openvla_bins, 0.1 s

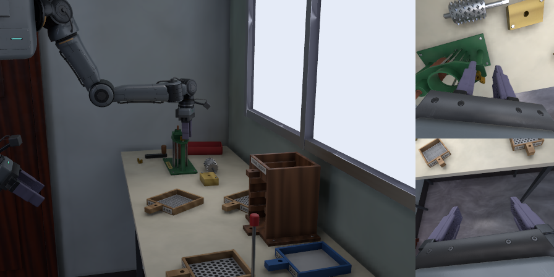R -451 145 1192, 69 60 40, 34 21 -92, 94. L -90 -13 1937, 0 97 23, -20 22 -95, 34. Base. Camera 1408, 0 -97 -23

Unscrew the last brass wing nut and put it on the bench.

128 128 128 128 128 128 255 121 127 131 128 128 128 92 128 128 128
